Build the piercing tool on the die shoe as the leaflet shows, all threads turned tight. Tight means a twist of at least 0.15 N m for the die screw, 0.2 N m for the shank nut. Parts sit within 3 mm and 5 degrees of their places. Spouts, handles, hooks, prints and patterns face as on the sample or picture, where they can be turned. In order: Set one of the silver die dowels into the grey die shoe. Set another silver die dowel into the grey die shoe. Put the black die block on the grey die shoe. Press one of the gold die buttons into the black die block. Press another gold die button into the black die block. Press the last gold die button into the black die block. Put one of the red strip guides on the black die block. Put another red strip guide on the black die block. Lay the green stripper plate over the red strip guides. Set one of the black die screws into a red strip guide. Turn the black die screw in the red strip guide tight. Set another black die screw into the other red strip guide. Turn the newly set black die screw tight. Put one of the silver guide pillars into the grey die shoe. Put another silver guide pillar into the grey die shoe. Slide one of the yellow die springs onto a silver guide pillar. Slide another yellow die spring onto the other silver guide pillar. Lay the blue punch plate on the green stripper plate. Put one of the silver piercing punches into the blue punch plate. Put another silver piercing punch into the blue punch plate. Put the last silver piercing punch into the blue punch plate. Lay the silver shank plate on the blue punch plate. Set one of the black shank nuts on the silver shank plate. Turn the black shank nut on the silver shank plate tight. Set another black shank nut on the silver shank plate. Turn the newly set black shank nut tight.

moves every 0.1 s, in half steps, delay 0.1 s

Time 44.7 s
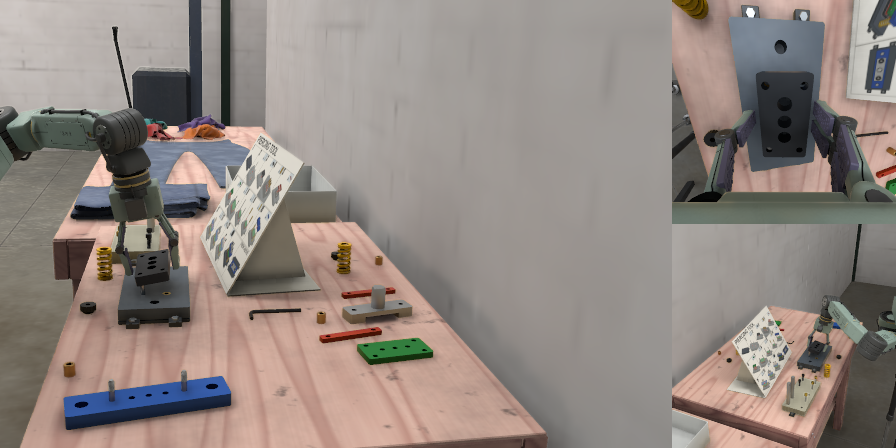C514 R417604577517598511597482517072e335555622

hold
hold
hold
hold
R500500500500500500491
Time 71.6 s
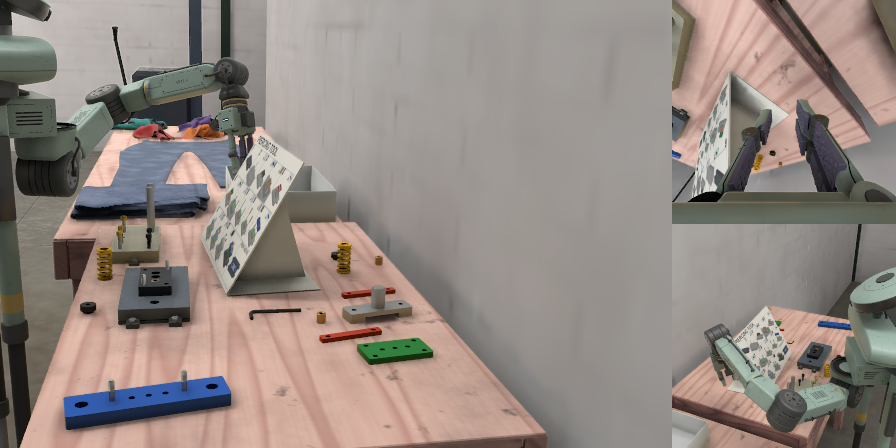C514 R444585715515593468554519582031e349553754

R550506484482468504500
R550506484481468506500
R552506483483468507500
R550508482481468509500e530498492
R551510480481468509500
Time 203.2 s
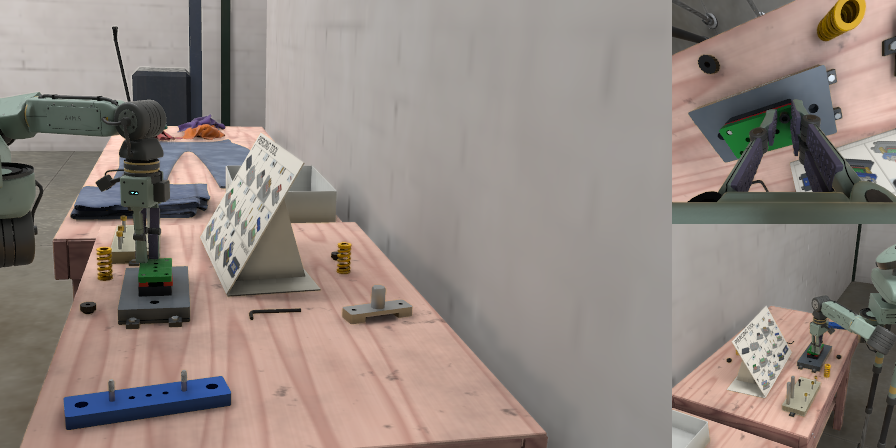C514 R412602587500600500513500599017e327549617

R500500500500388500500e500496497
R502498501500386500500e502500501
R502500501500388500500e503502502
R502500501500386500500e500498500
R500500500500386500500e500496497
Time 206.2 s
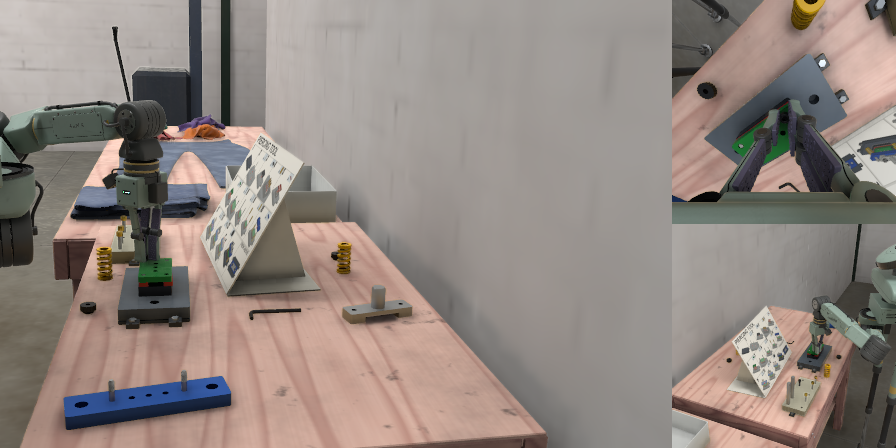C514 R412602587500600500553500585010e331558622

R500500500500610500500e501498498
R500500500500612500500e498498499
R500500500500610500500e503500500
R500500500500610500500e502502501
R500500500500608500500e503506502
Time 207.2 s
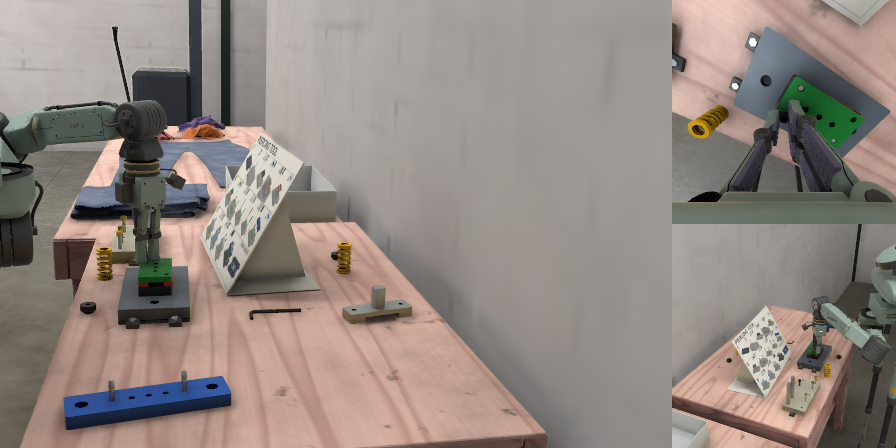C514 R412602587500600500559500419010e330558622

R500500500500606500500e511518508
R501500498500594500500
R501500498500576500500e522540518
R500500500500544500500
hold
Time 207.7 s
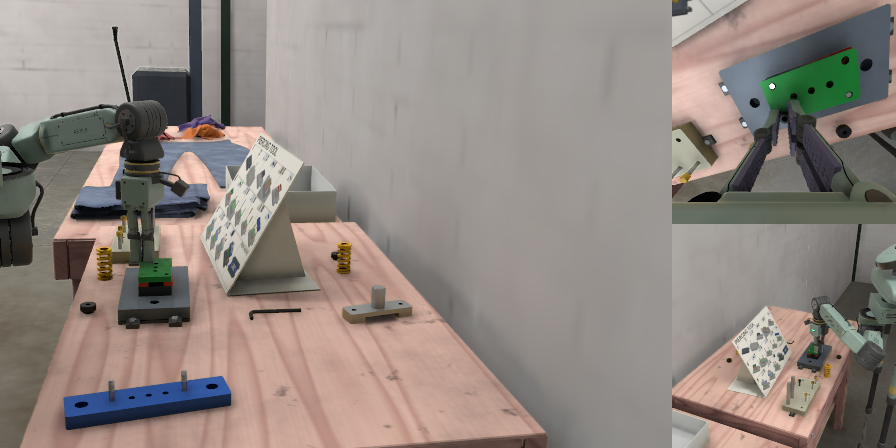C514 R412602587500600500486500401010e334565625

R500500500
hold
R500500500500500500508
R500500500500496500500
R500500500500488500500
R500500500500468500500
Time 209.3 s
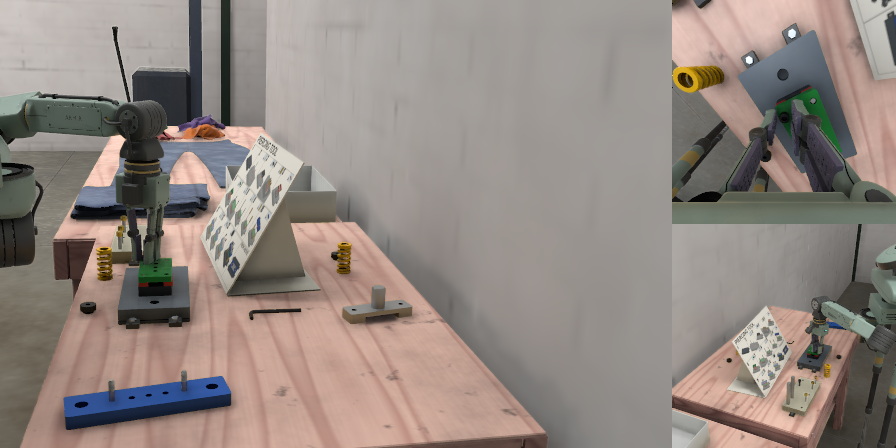C514 R412602587500600500596500471018e327548617

R501500498500386500500e500496497
R501500498500388500500e500500500
R500500500500386500500e502502501
R500500500500386500500e500498500
R500500500500386500500e504502501
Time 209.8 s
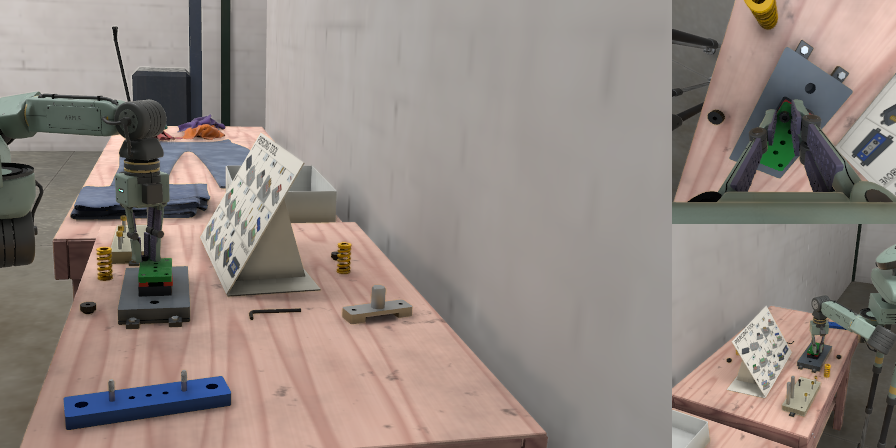C514 R412602587500600500568500573018e327548617

R500500500500388500500e505506503
R502500501500386500500e504508505
R503500500500384500500e505504503
R501500498500388500500e501498498
R500500500500386500500e500496497
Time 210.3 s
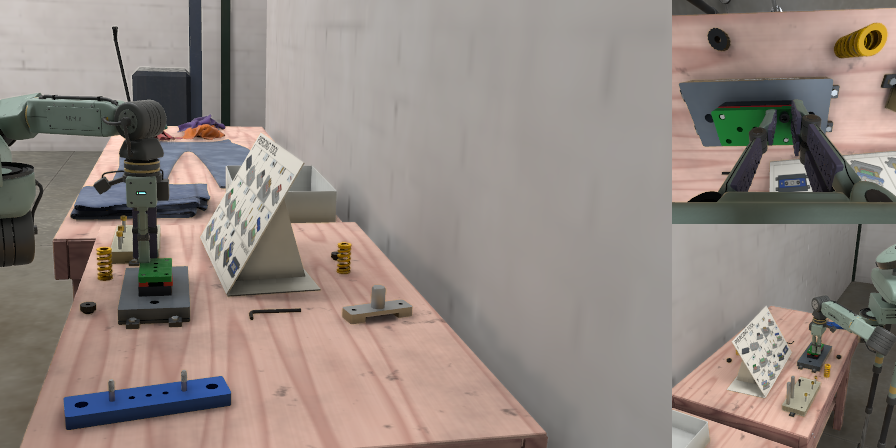C514 R412602587500600500473500596018e327549618

R500500500500384500500e500500500
R502500501500386500500e503502502
R500500500500388500500e500498500
R499500502500386500500e500496497
R499500502500386500500e500500500
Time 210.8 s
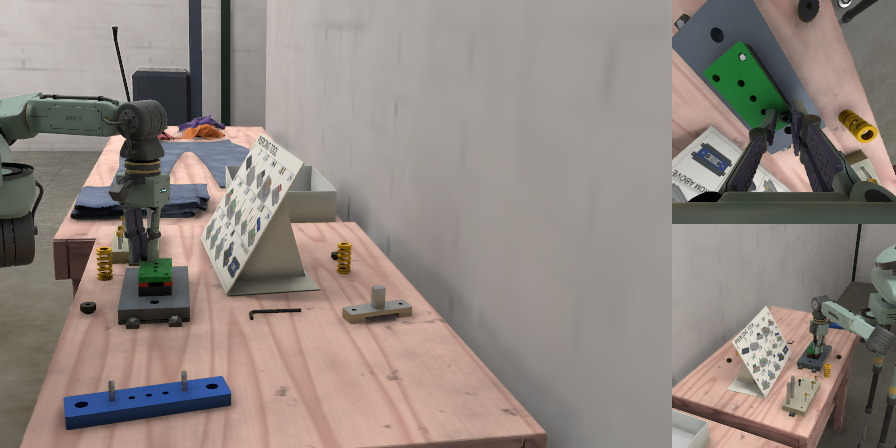C514 R412602587500600500407500538018e328549617

R500500500500384500500e496492495
R500498500500388500490e496488492
R500500500500402500500e494482488
R499500502500424500500e494486491
R500500500500466500500
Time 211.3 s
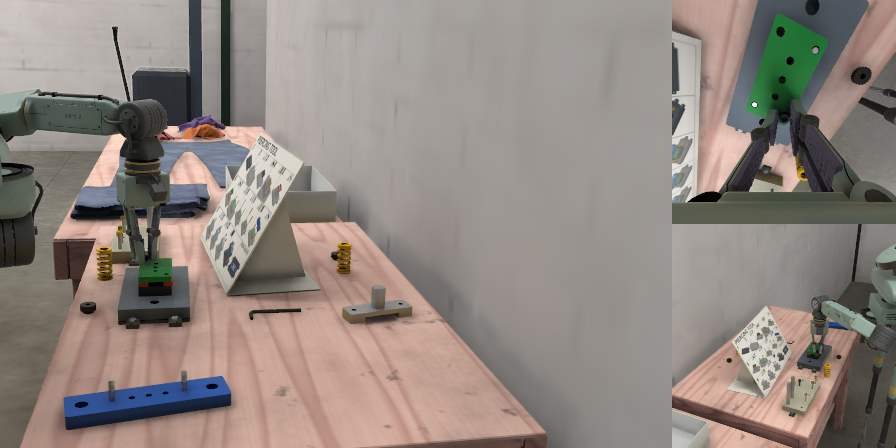C514 R412602587500600500423500437012e327546616

R500500500500512500500
R500500500500558500497
R501500498500592500497
R501500498500608500500
R501500498498610499500e520554527
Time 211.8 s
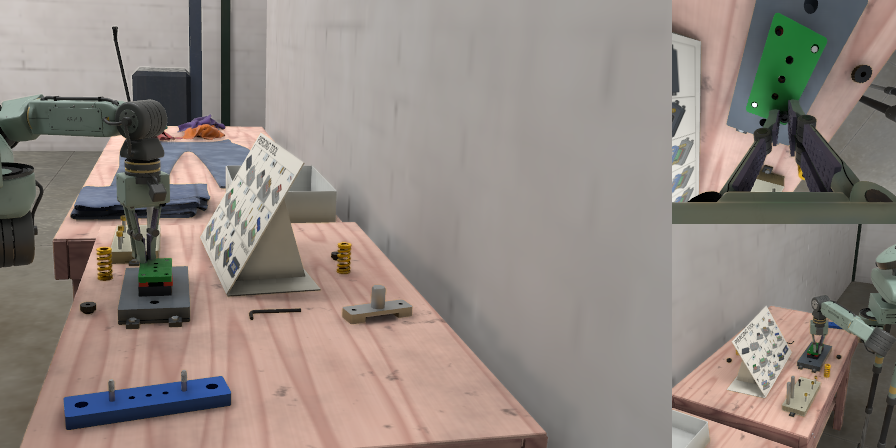C514 R412602587500600501412500453010e329552619

R501500498500608500500e506518509
R500500500500608500500e497496498
R498500499500610500500e502506501
R498500499500610500500e502506501
R498500499500608500500e498500499
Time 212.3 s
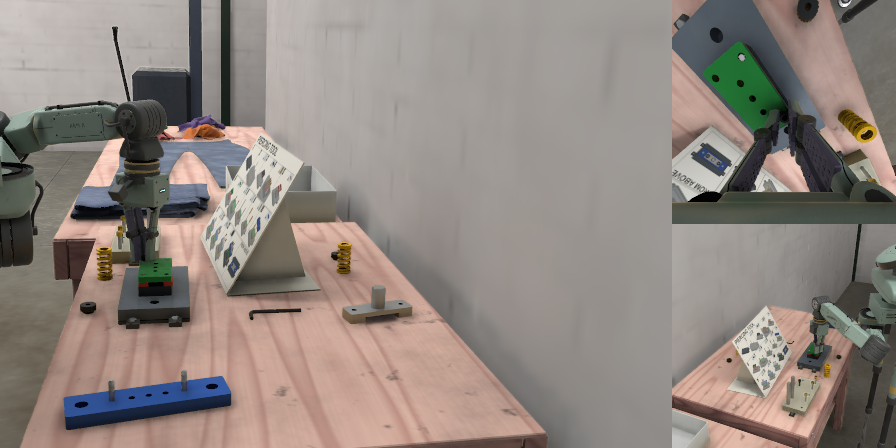C514 R412602587500600500412500547010e331559623

R498500499500610500500e498494496
R500500500499610502500e500496500
R500500500499610502500e500492497
R500500500500608500500e502504501
R498500499500610500500e503506502
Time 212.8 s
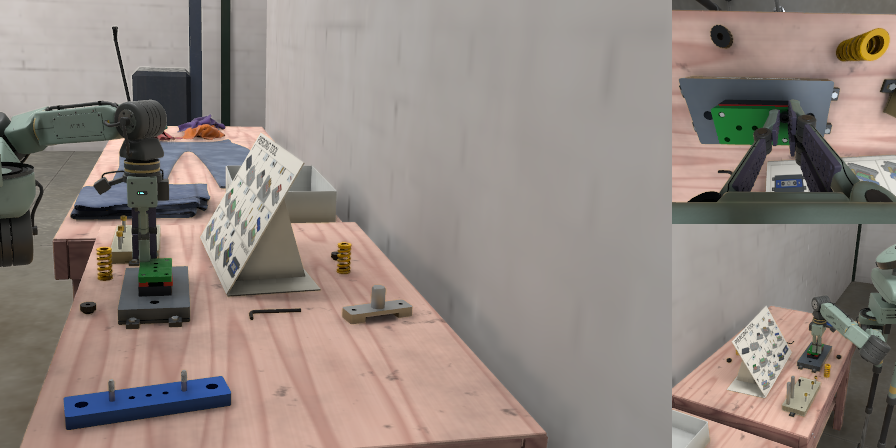C514 R412602587500600500489500599010e331558622

R500500500500610500500e500500500
R500500500500610500500e495492497
R500500500500608500500e500504503
R500500500500610500500e500504503
R500500500500610500500e497500500
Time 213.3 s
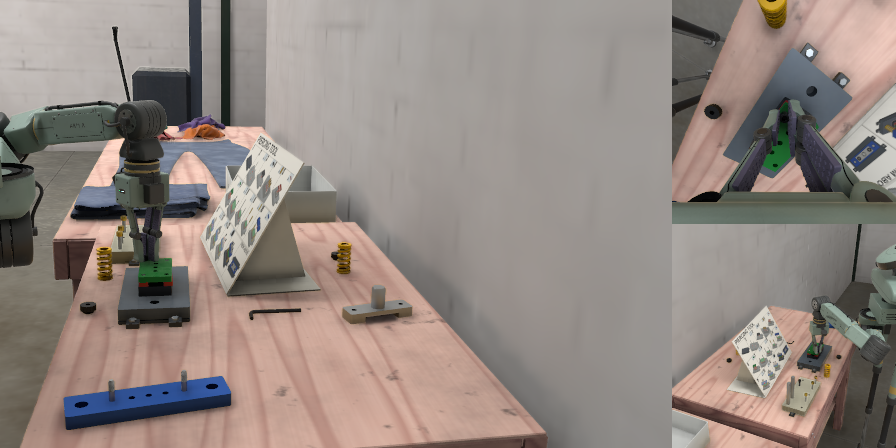C514 R412602587500600500575500566010e331559622

R500500500500610500500e498498499
R500500500500610500500e497500500
R500500500500610500500e498496499
R500500500500610500500e500504503
R500500500500610500500e500506503
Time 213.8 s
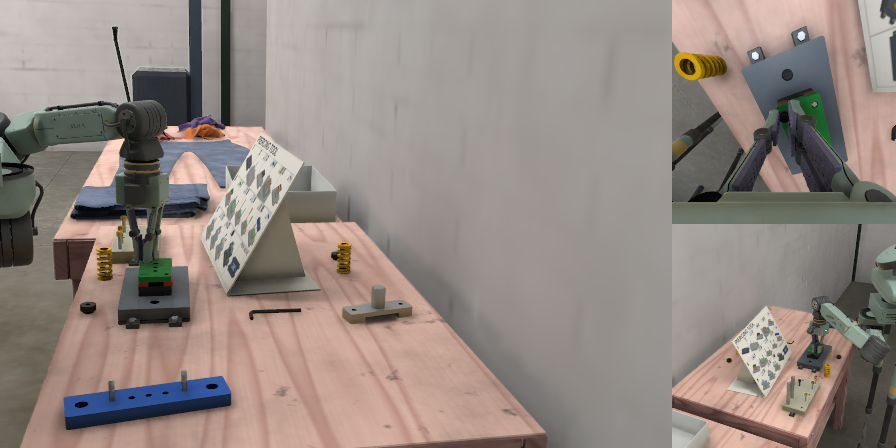C514 R412602587500600500597500474010e331559622

R500500500500610500500e498498499
R500500500500608500500e496490495
R500500500500608500500e503506502
R500500500499606502500e516534516
R500500500499596502500e522546521
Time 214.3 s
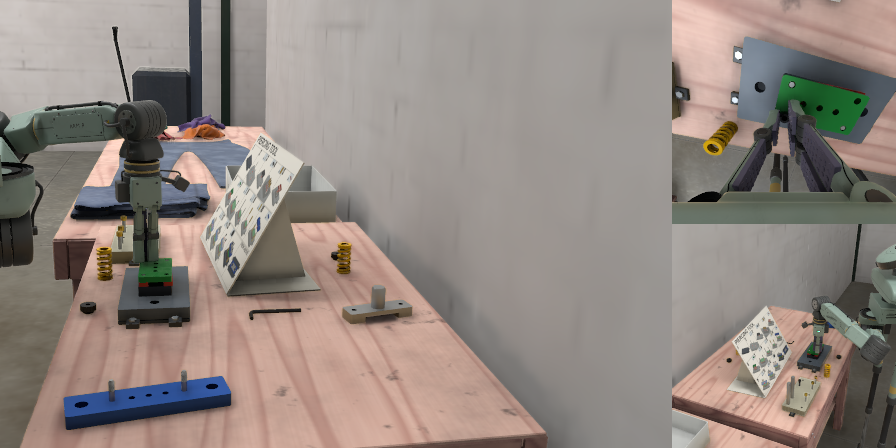C514 R412602587500600501533501406010e331559623

R500500500500576500500
R500500500500544500500
hold
hold
hold
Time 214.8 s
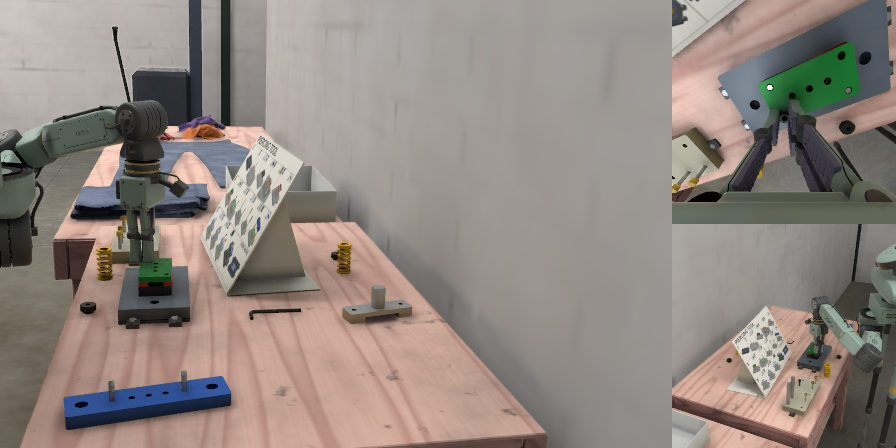C514 R412602587500600500479500402010e335567626

R500500500500496500508
R500500500500490500500
R500500500500468500500e489478492
R500500500498444499500
R498500499500418500500e473450479
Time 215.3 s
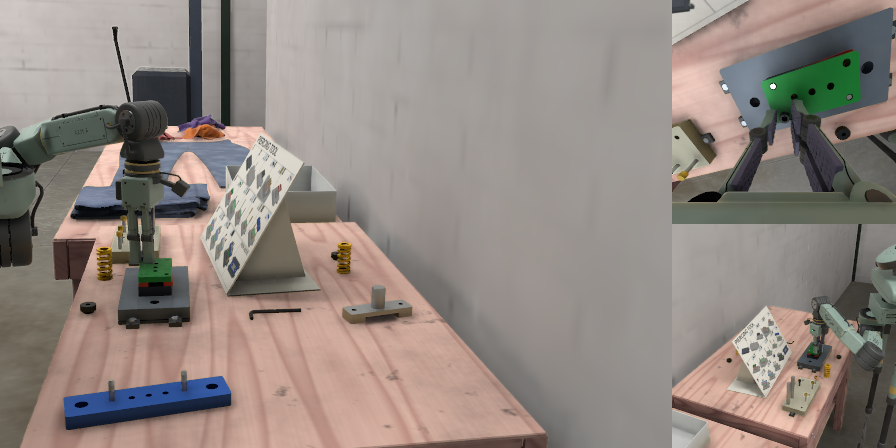C514 R412602587500600500489500401018e334566626

R498500499500400500500e469436471
R500500500500394500500
R500500500500390500500e474434464
R500500500500388500500e483458476
R498500499500390500500e491488491
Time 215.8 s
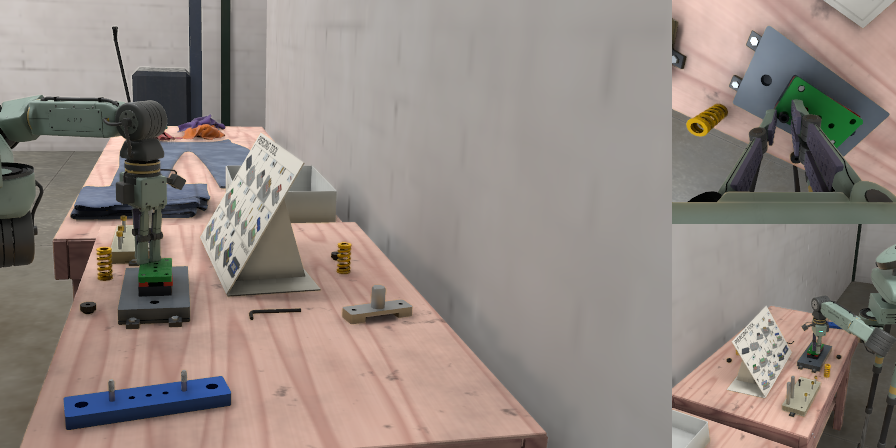C514 R412602587499600500575501433018e328551618

R500500500498390499500e498502499
R500498500500390500500e497500500
R500498500500390500500e500504503
R501500498500392500500e502506504
R501500498500390500500e500500500
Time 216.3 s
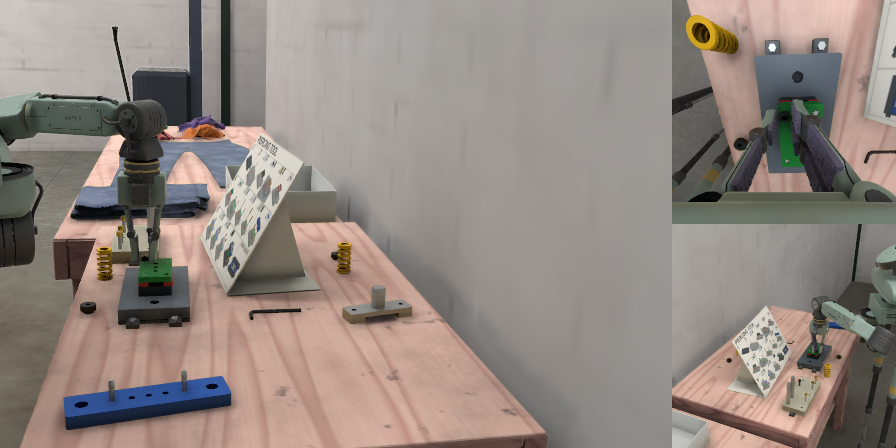C514 R412602587500600500599500516018e327549617

R500500500500388500500e500496497
R500500500500388500500e502502501
R500500500500390500500e502506504
R501500498500390500500e503500500
R500500500500388500500e500498497
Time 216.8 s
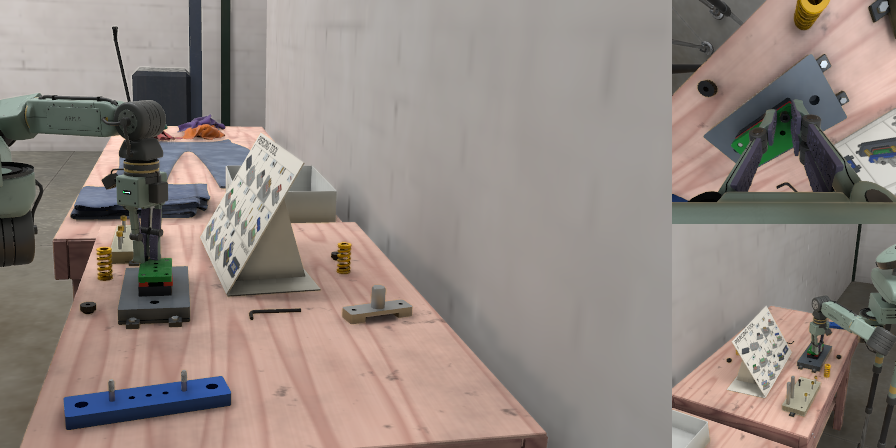C514 R412602587500600500533500594018e327549618

R502500501500388500500e502502501
R502500501500390500500e505504503
R502500501500386500500e501490496
R500500500500388500500e499490494
R500498500500388500500e501498498
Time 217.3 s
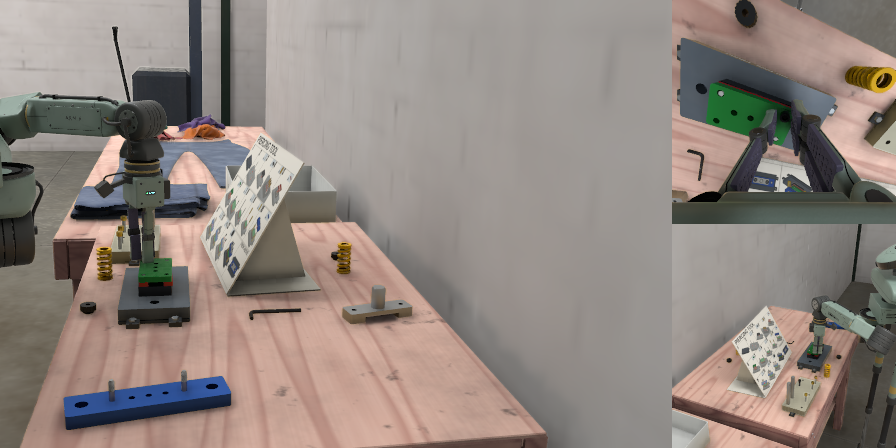C514 R412602587500600500439500579018e327549617

R500500500500390500500e500500500
R500500500500390500500e500498500
R500500500500388500500e502500501
R500500500500390500500e499506504
R500500503500392500500e498494496
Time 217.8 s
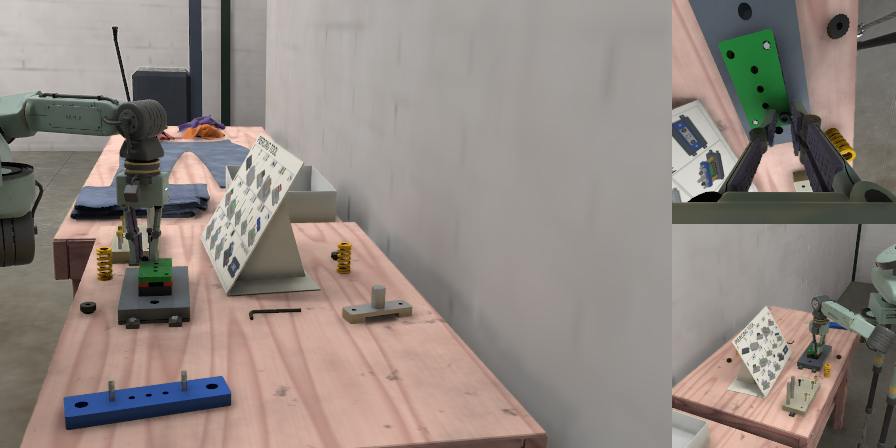C514 R412602587500600500400500492018e327548617

R500500503500406500500
R500500500500424500500e496492495
R498500499500454500500
Re501514508
hold
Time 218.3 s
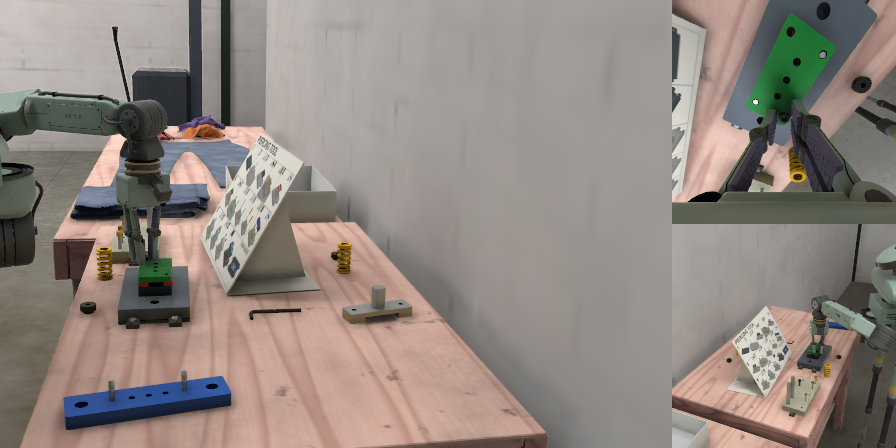C514 R412602587500600500426500433018e327546616

R500500500500500500488
R502500501500500500500
hold
hold
R500500500
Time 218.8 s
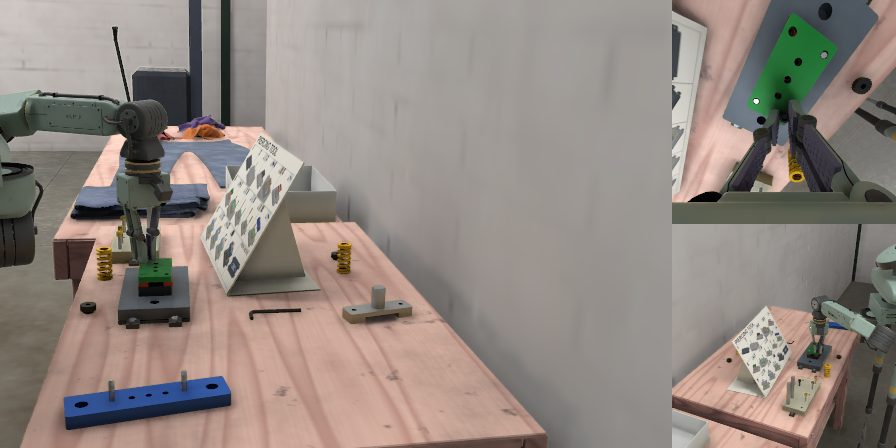C514 R412602587500600500426500433011e327547616

hold
hold
hold
hold
hold
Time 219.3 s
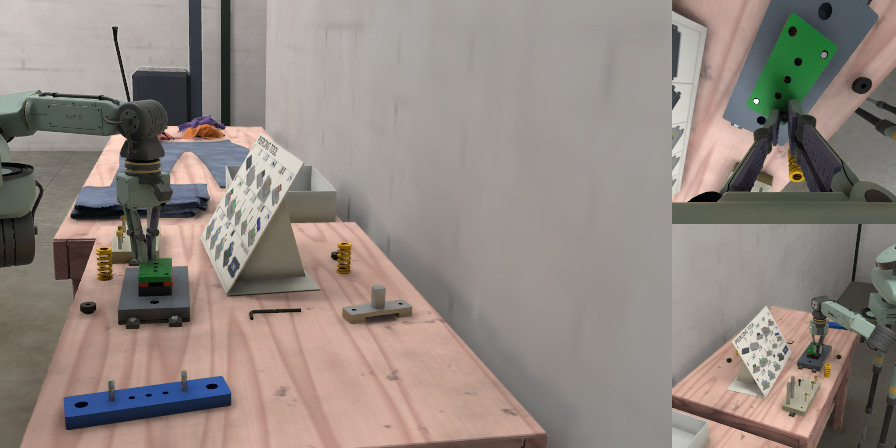C514 R412602587500600500426500433010e327547616

R500500500500526500500
R500500500500556500500
R500500500500584500500
R501500498500602500500e521560532
R500500500500608500500e512536518
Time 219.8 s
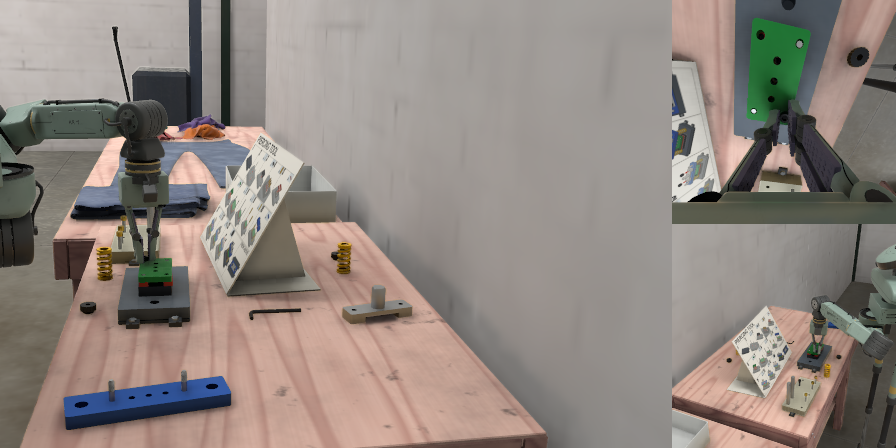C514 R412602587500600500404500471010e329554620

R500500500500606500500e504510505
R500500500500582500500e495492497
R500500500500556500500
R500500500500540500500e502508504
R500500500500538500500e500500500
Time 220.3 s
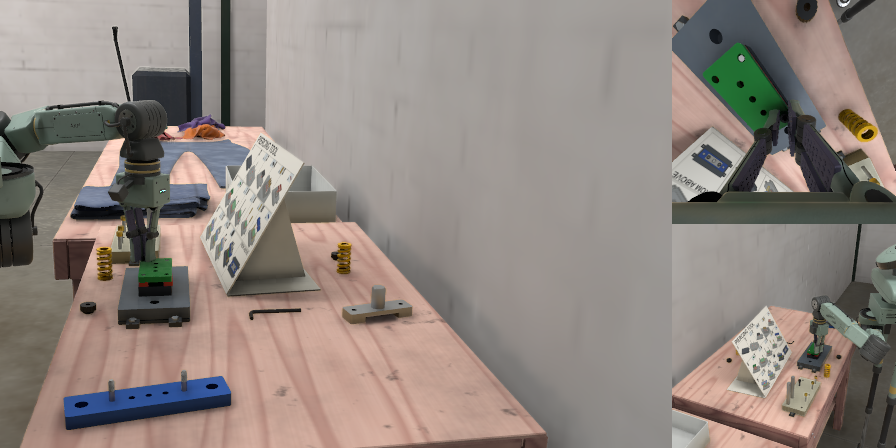C514 R412602587500600500408500539010e331558622

R500500500500536500500e495488494
R500500500500540500500
R500500500500566500500e502508504
R500500500500592500500e502508504
R500500500500606500500e500500500
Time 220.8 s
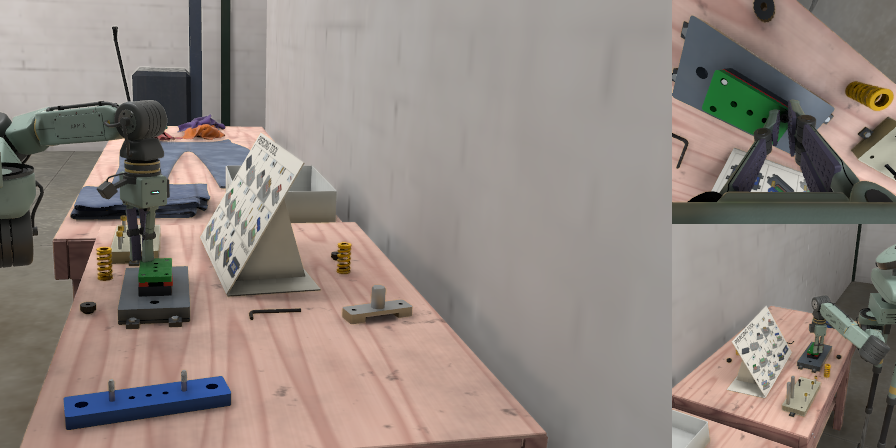C514 R412602587500600500432500573010e331559623

R500500500500604500500e495492497
R500500500500580500500e497496498
R500500500500556500500e500506503
R500500500500540500500e500502500
R500500500500538500500e493490495
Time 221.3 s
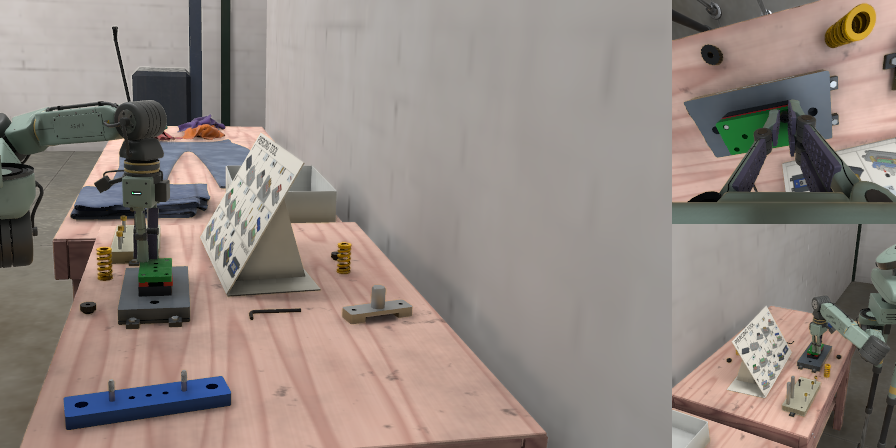C514 R412602587500600500505500600010e331559623

R500500500500536500500
R500500500500542500500e500504503
R500500500500566500500e499502502
R500500500500594500500e502502501
R500500500500608500500e500506503
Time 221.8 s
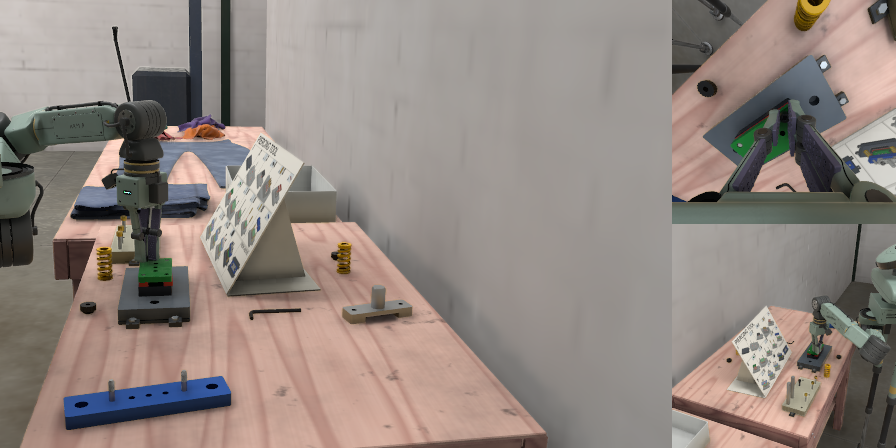C514 R412602587500600500549500587010e331559622

R500500500498612499500e500504500
R500500500498610499500e498496496
R500500500500604500500e497496498
R500500500500584500500e496490495
R500500500500554500500
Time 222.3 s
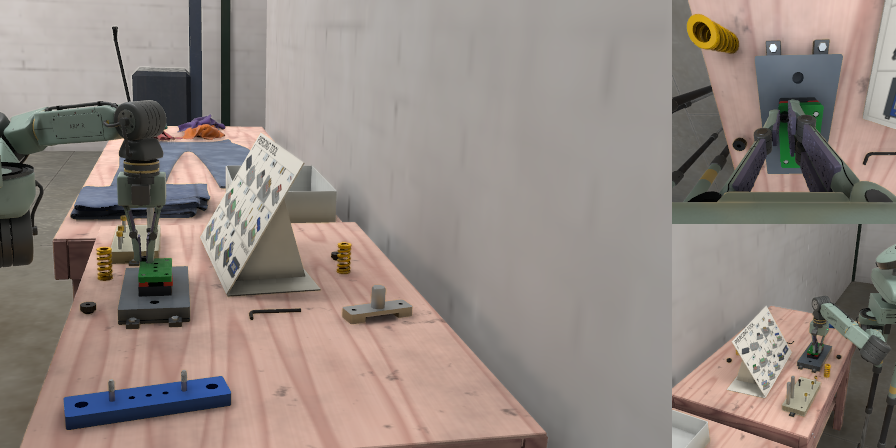C514 R412602587500600500599500510010e331559622

R501500498500540500500e507508505
R501500498500538500500e502500501
R501500498500538500500e495486494
R501500498500536500500
R500500500500536500500e504512505
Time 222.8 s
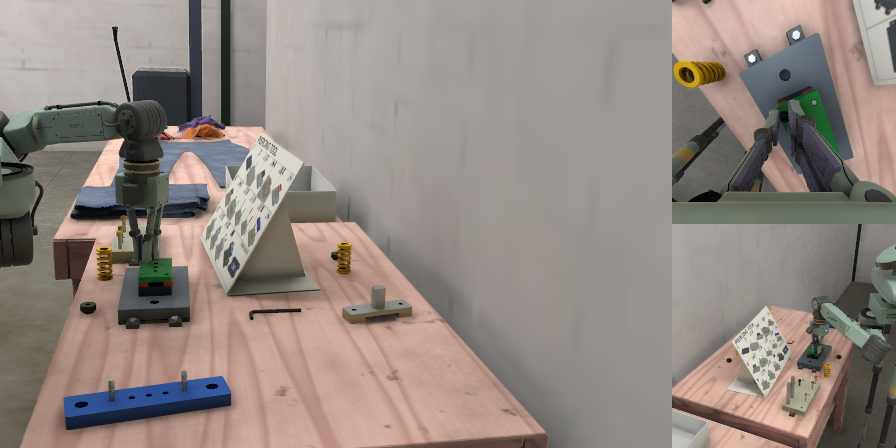C514 R412602587500600500596500473010e330558622

R500500500498536499500
R501500498498538499500e500502500
R501500498500536500500e496486495
R501500498500536500500e500492497
R501500498500540500500e503504502
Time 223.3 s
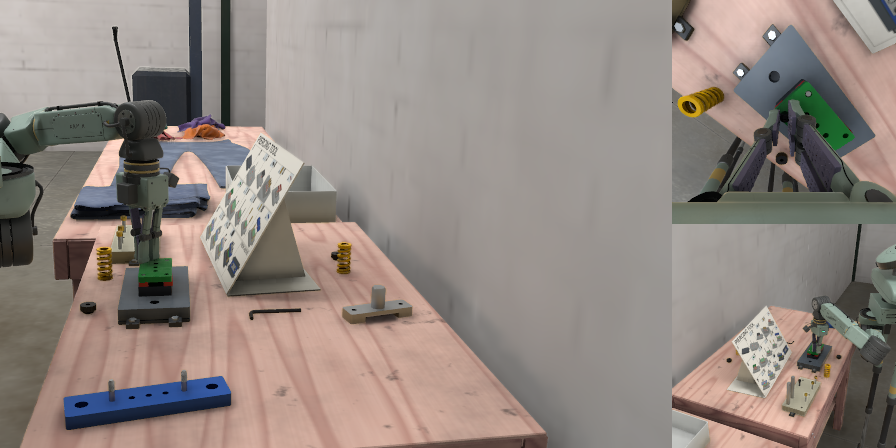C514 R412602587500600500583500444010e331559622

R501500498499566502500e502504504
R501500498499594502500e500496500
R501500498500608500500e505514506
R500500500500496500500e500500500
hold
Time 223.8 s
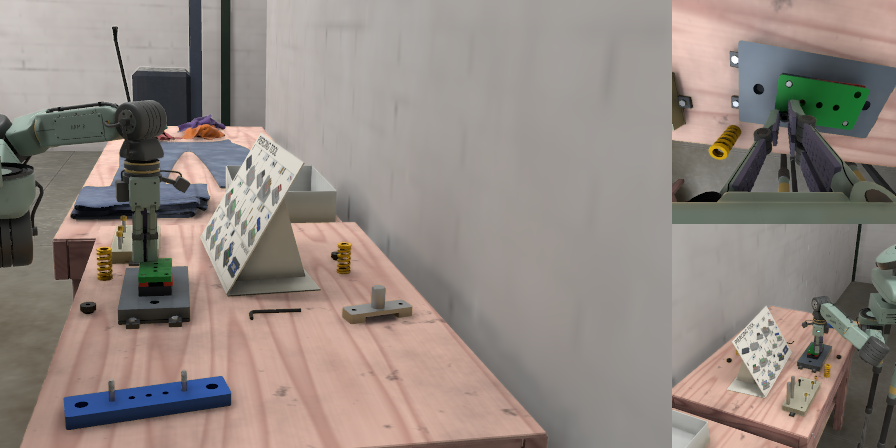C514 R412602587500600500531500405010e331560623

hold
hold
hold
R501502498500516500500e500500500
R501502498500530500500e496488495
R501502498500534500500e493488495
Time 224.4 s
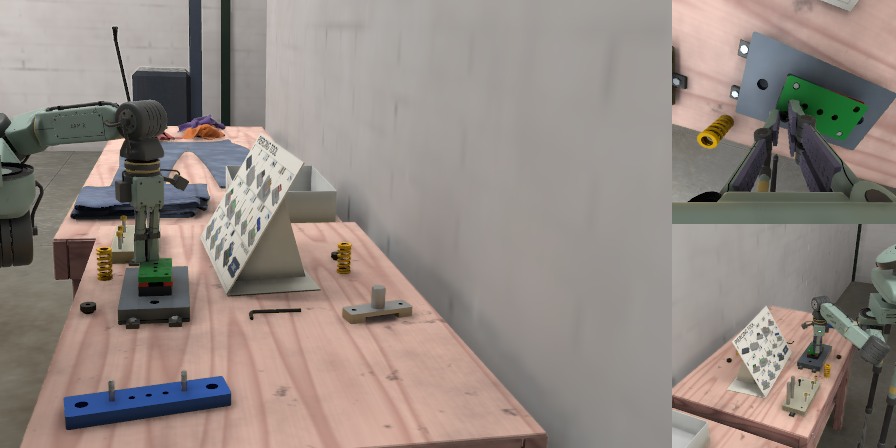C514 R412602587500600500550500414010e331559623

R501502498500530500500
R501502498500518500500
hold
hold
R501502498498510499500
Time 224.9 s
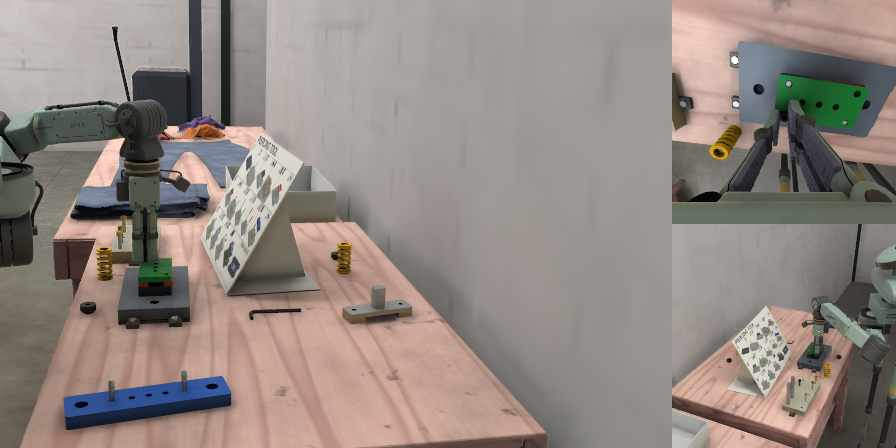C514 R412602587500600500533500406010e331558622

R501502498498518499500
R501502498500520500500
R501502498500516500500
hold
R501502498500504500500
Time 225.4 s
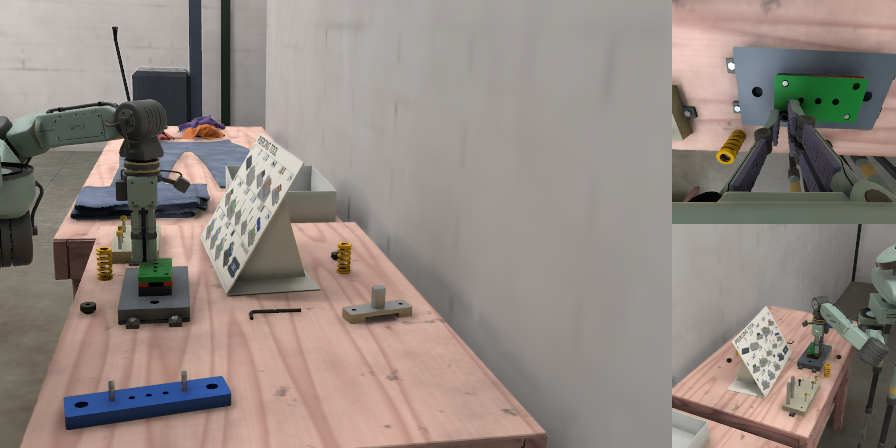C514 R412602587500600500522500403009e332561623

hold
hold
R501502498500516500500e503506502
R501502498500530500500
R501502498498534499500
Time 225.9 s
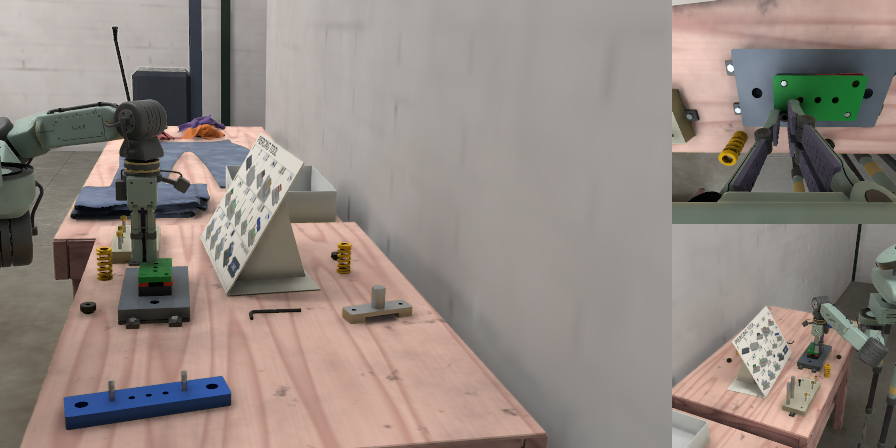C514 R412602587500600501517501401009e332561624

R501502498498530499500
R501502498500518500500e504510505
hold
hold
hold
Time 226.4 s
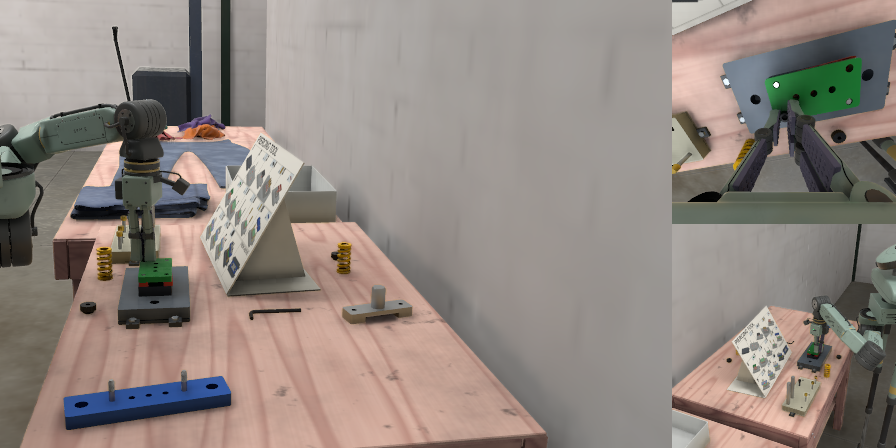C514 R412602587500600500497500400008e334565625

R501502498499514502500
R501502498499526502500
R500502500500528500500e507514505
R500502500500524500500
R500504500500516500500
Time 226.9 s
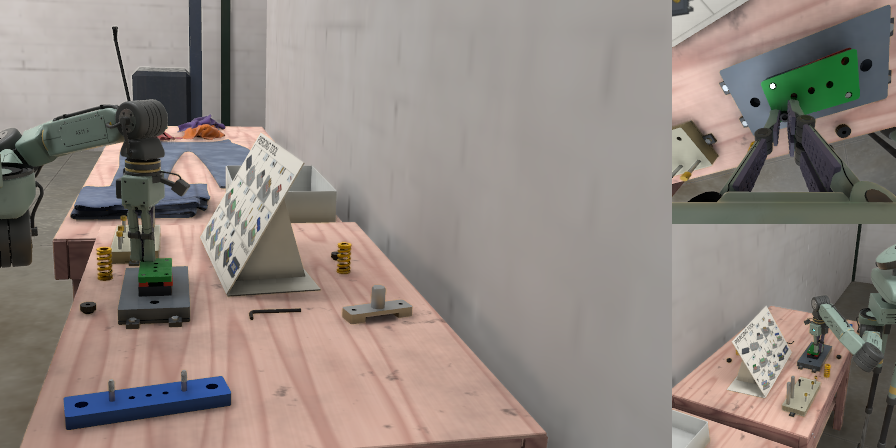C514 R412602587500600500485500401009e335567626

hold
hold
R500500500500500500500
hold
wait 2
R500500500500500500511
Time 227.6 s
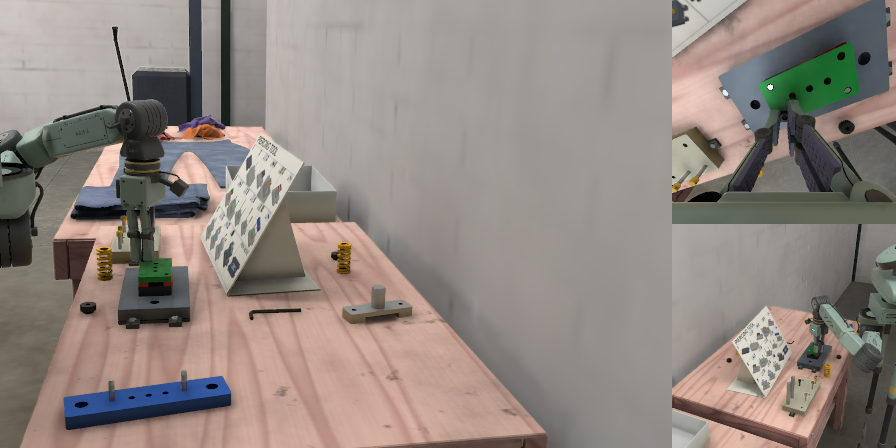C514 R412601587500600500479500402009e336568626

hold
hold
hold
hold
R500494500
R500486500500502500540
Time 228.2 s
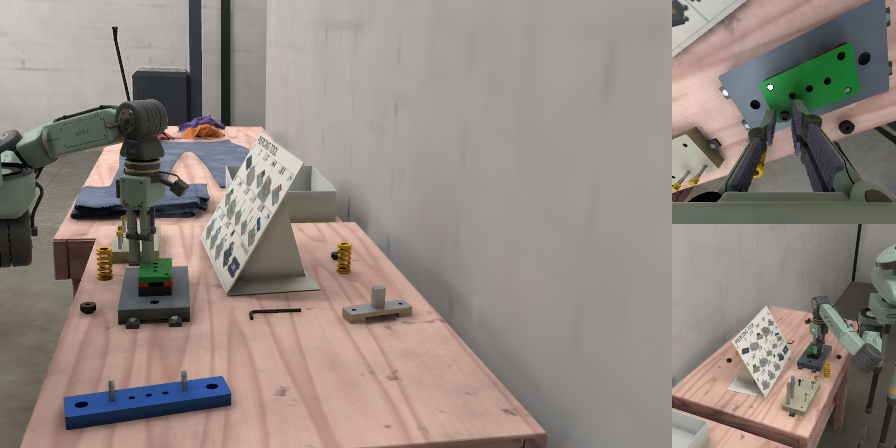C514 R412601587500600500479500402020e336568626

R501476498500500500540
R501472498500494500540
R502480497500482500540e497472493
R502492494500474500539e491472491
R503500492500466500500e493470490
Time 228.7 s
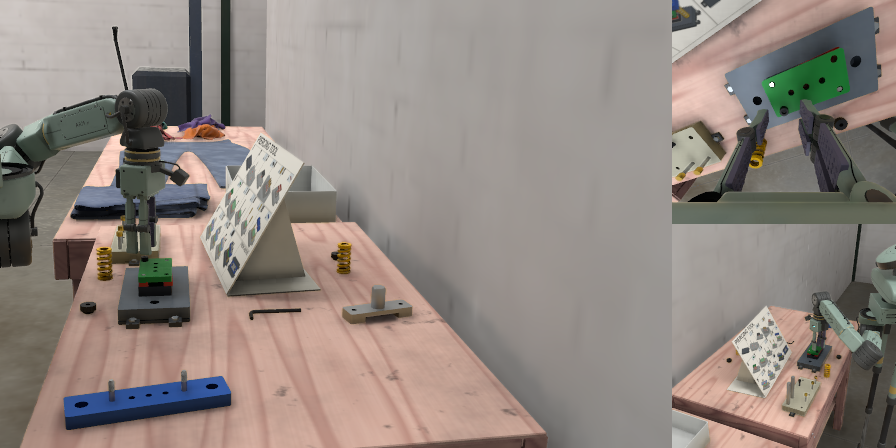C514 R412596587500600500484500401044e336564626

R505500489500462500500e494470491
R506500487500460500500e497468490
R505500486500462500500e497470490
R505500486500462500500e498468489
R508500486498462499500e496468488
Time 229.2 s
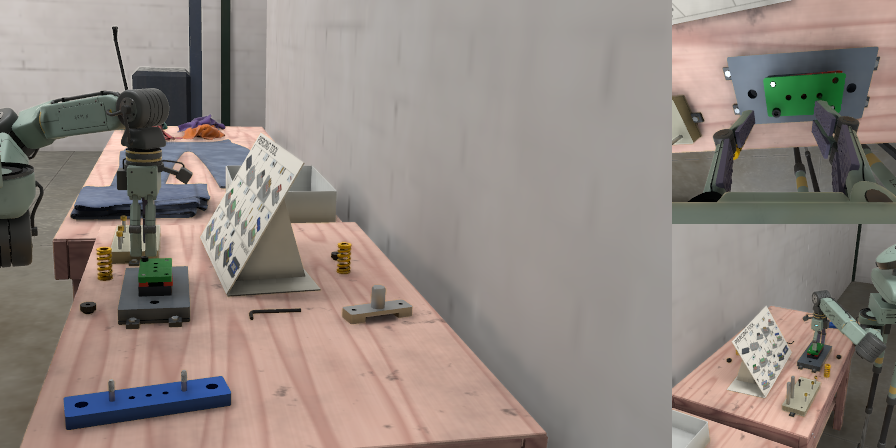C514 R413596584500600500516500401074e335556623

R508500486498462499500
R506500487500462500500
R506500487500462500500
R505500486500462500500
R505500486500462500500e512494501
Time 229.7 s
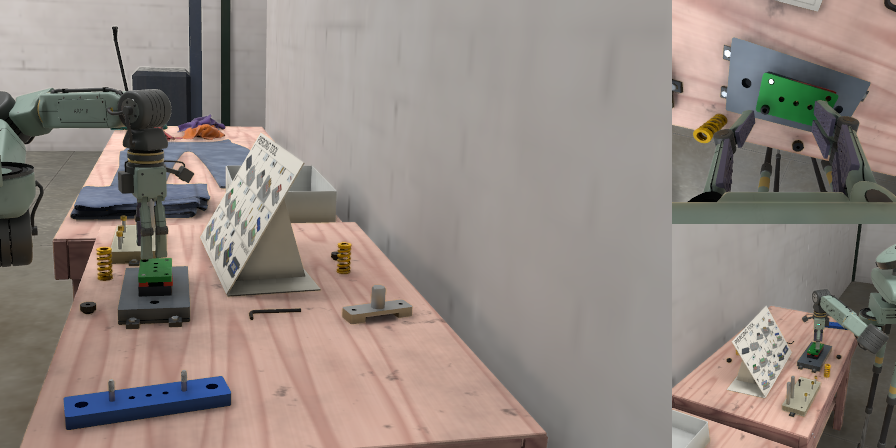C514 R415596581500600500546500411074e335548620

R508500486500462500500e513494502
R508500486500462500500e515498503
R506500487500462500500e515502506
R506500487500462500500e512498504
R508500486500462500500e513492502
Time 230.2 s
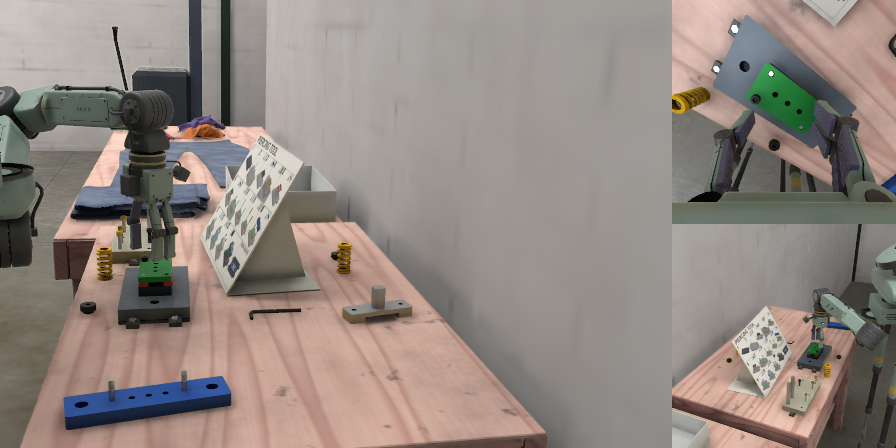C514 R417596577499600500576500435074e339546620

R506500485500462500500e515500506
R506500485500462500500e519508511
R506500487500460500500e522512511
R506500487500460500500e517500504
R508500486500462500500e515496503
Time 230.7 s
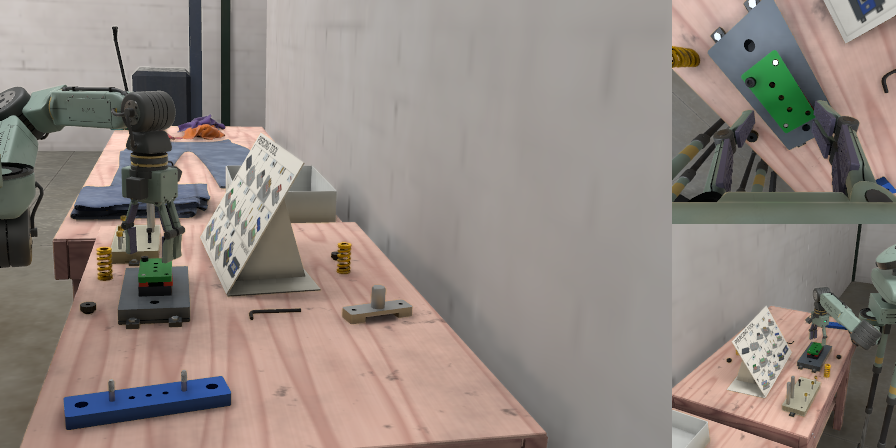C514 R418596573500600500594500465074e343546622

R506500485500462500500e517498504
R505500486500462500500e521508508
R506500487500462500500e522512511
R505508489500464500500e514504505
R504516491500466500500e512504504
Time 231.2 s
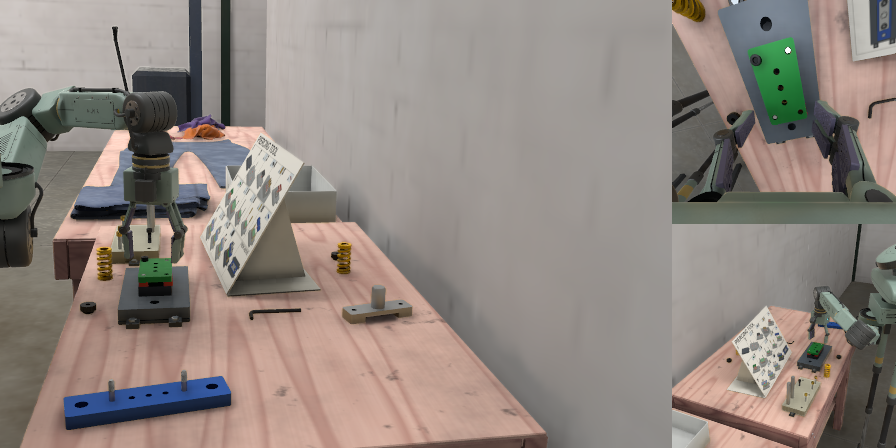C514 R420596570500600500600500499074e348547623

R502518494500472500500e510510507
R502516497500480500500e510518510
R501512498e507514507
R501508498
hold
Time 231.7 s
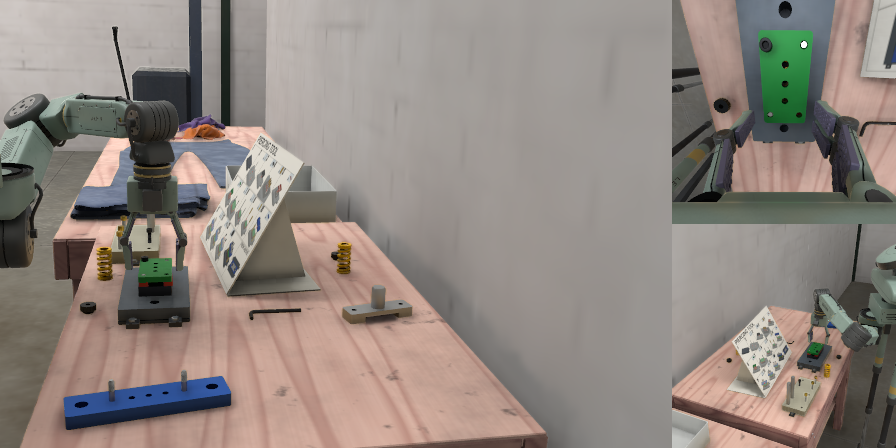C514 R421600568500600500598500520074e351549625

R500502500
hold
hold
R500506500
R502514501
R502526501
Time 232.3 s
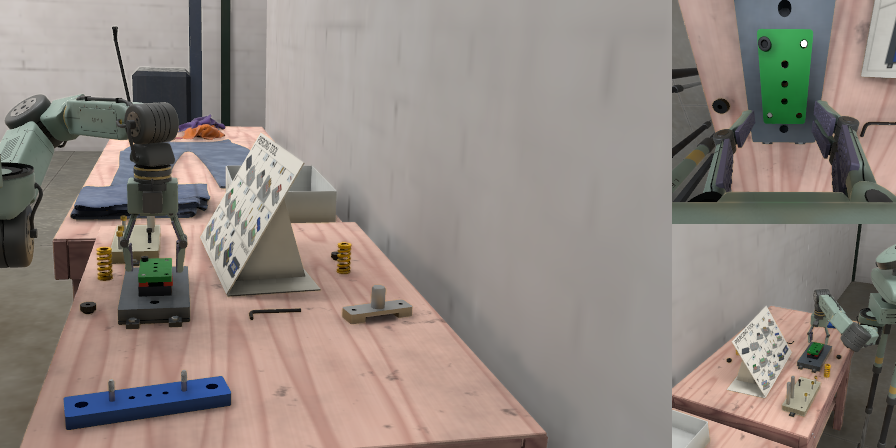C514 R421601568500600500598500520074e351550625

R500532500
R500528500
R500520500
R500510500
hold
